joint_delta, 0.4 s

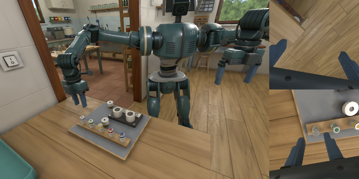R joints -29 105 12 84 -75 74 -155, 394 -562 139, -1 0 -100, 47 88 -1, 40. L joints 101 26 -87 91 -80 98 -115, 472 88 259, 0 0 -100, 0 100 0, 110. Torso joints 406. Base. Camera 900 -312 478, -88 2 -48, 5 100 -4

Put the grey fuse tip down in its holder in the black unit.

R425520518456529455496500
